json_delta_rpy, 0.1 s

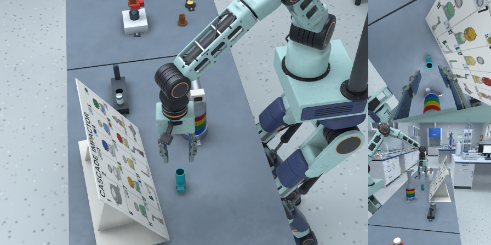R 472 279 944, -1 -2 -100, 99 -13 0, 56. Base. Camera 552 1170 2068, -7 -66 -74, -99 15 -3

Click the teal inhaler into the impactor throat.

{"arm": {"position": {"x": 0.1, "y": 0.2, "z": -14.6}}}
